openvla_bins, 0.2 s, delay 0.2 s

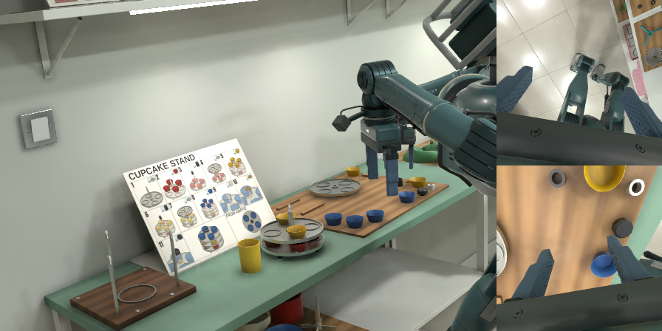R 490 -2 2081, 10 96 25, 94 -1 -35, 68. L 269 31 1283, 10 96 26, -12 -25 96, 110. Base. Camera 689, -10 -96 -26

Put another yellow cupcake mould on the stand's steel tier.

147 133 143 127 130 129 157 128 128 128 128 128 128 255 128 128 128
